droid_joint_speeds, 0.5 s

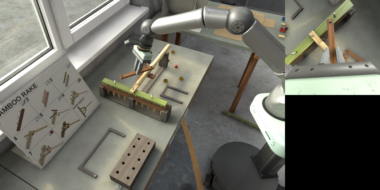R joints 21 47 -5 65 20 58 -54, 699 -232 164, 27 13 -95, 36 -93 -2, 18. Torso joints 475. Camera 743 625 878, -6 -69 -72, -100 8 0

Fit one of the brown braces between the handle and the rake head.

[0.05, 0.37, 0.07, -0.67, -0.06, 0.33, -0.18, 1.00, 0.000]
